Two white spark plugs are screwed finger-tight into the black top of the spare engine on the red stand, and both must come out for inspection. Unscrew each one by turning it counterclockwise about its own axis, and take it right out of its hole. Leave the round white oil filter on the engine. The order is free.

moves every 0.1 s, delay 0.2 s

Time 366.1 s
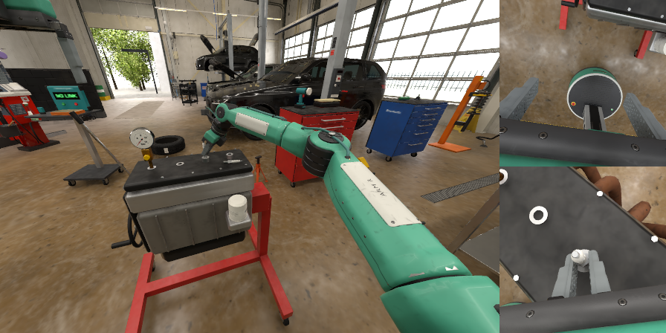C529 R450575418445582513524500597016e547544346 L400504338500600500594501533110e401485251

R503499499501490500500
hold
R503499499500499500500 L502499499
hold
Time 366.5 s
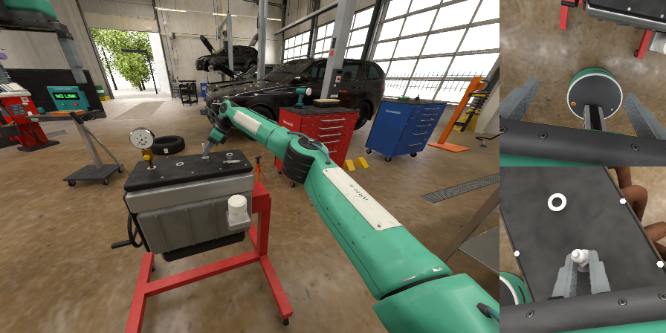C529 R450575418443582497495500600016e535547345 L400504338500600500594501533110e401485251

L502499499
hold
R503499499500501500521
R503498500500504500500
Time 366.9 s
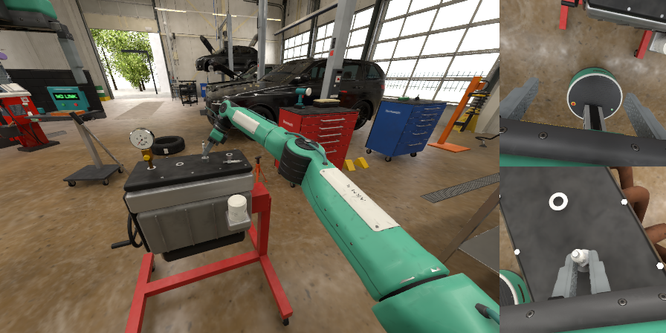C529 R449575418443582496494500600016e533548345 L400504338499600500594501533110e401485252

R503497499500511500500
R504496498500520500500
R505496497500531500500e539487504
R503496496500539500500e533477498
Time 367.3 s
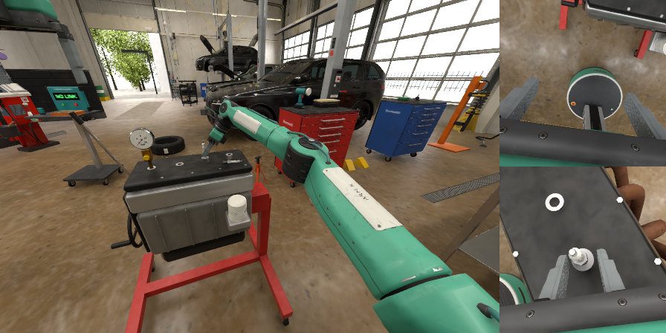C529 R450575419443582501501500600037e538547346 L400504338500600500594501533110e401485252

R502496495500543500500
R500497496500546500500
R499499497500548500500
R498500498500550500500e463472485
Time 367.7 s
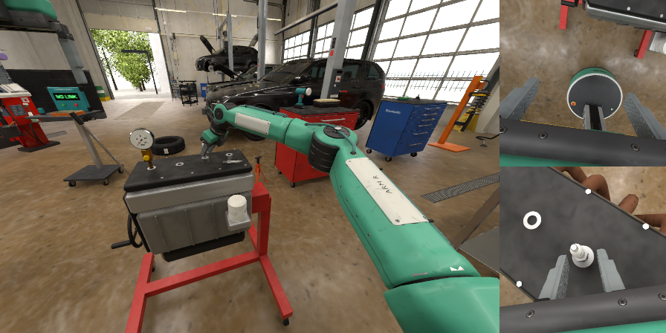C529 R451573418451582530552500586037e552538346 L400504338499600500594501533110e400485252

R498500498500553500500
R498499500500554500500
R499501501500552500500e427509482
R500503502500545500500
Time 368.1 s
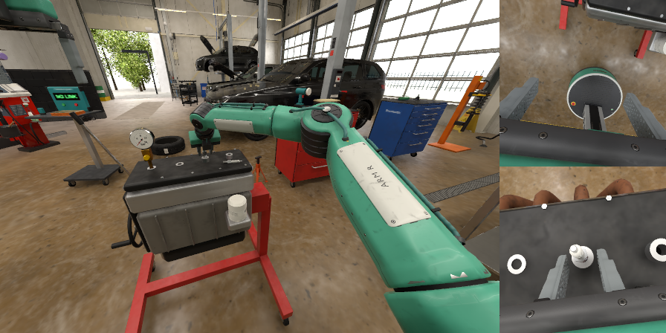C529 R450573417484582555596500529037e539526340 L400503338499600500594501533110e401485252

R500503501500535500463
R502503500500522500500
R503501498500511500500
hold
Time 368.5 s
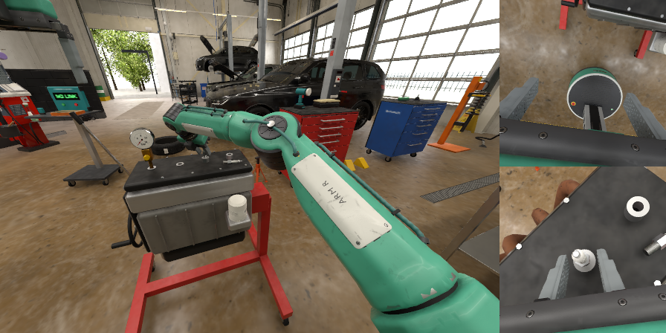C529 R450574419520582554594500465031e513532332 L400504338500600500594501533110e401485252

R502500498500498500500
R501499498500490500500
R501498497500483500500
R501497497500474500500e539480512
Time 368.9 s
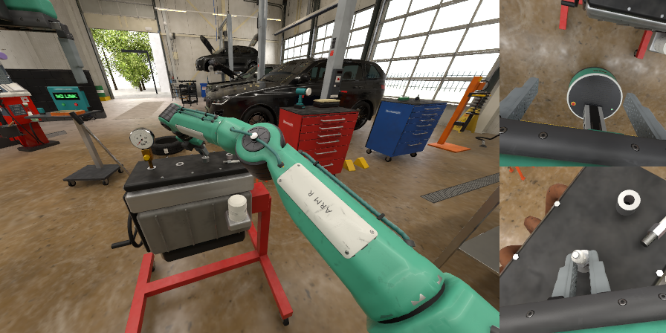C529 R450575419524582552591500458016e511534332 L400504338500600500594501533110e401485252

R501497496499467500500
R502496495499462500500
R503496495499461500500e548498514
R503496495499460500500e543506513
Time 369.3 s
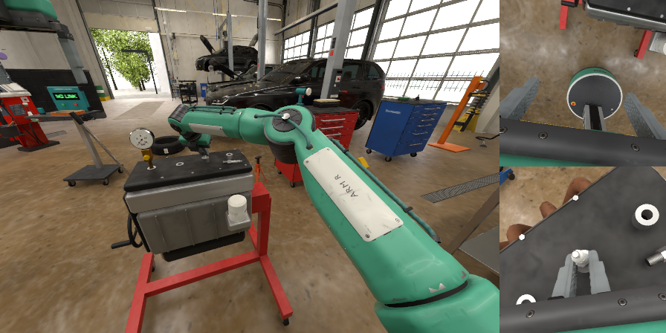C529 R450575419505582558600500491016e526527336 L400504338500600500594501533110e401485252

R503496495500460500500e537514513
R503495496500459499500e530522512
R504495496500459499500e522527512
R504495497500460500500e511530511 L501498497
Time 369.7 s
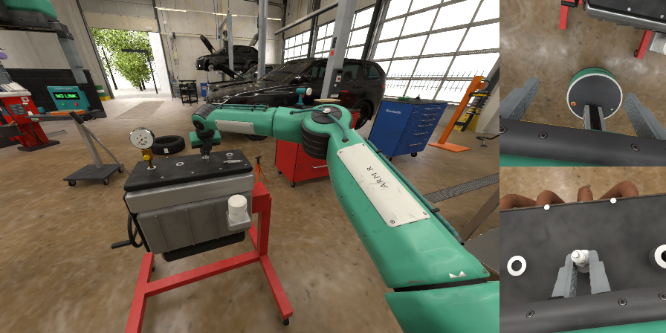C529 R450575418472582550588500548016e545528341 L400504338500600500594501533110e401485251

R505495497500460500500e499530509
R504496498500461500500e485528505
R504497499500463500500e470523501
R503498499501469501500e463517499 L502499498
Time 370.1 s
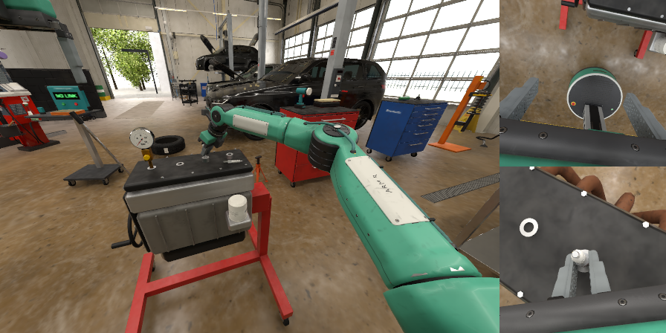C529 R450575418449582526545500589016e551540346 L400504338500600500594501533110e401485251

R502499499501476501500
R503499499500485501500
R503499499500493500521
R503499499500500500500
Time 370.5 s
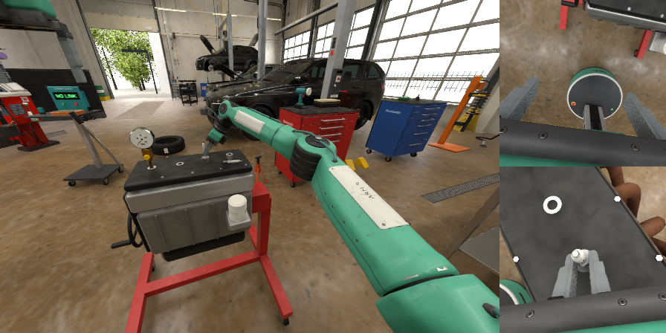C529 R450574418443582501501500600016e539546346 L400503338500600500594501533110e401485251

R502499499500505500500 L502499499
R503498499500514500500
R504496498500525500500
R504495496500535500500e538483502 L501499499
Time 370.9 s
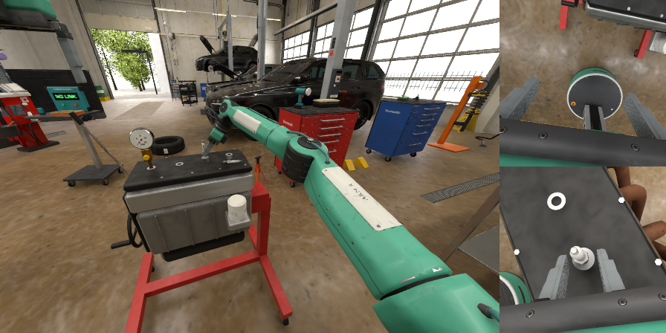C529 R450574419443582499498500600037e536547345 L400503338499600500594501533110e400485252

R503495496500543500500e527473496
R501497496500546500500e509468492
R499499496500547500500e490468489
R498499497500549500500e472470486
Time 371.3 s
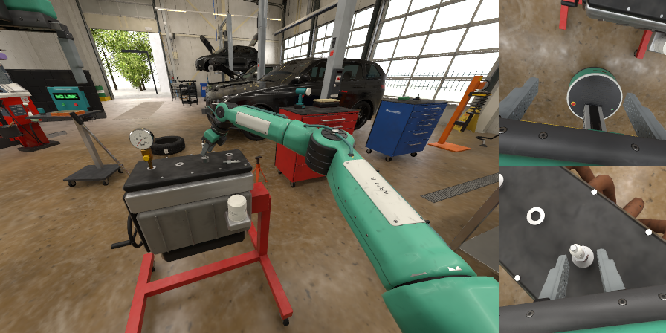C529 R451573418449582525544500590037e551540346 L400504338499600500594501533110e400485252

R498499498500552500500
R498500499500554500500e441487482 L500499498
R498501500500554500500
R499501501500549500500
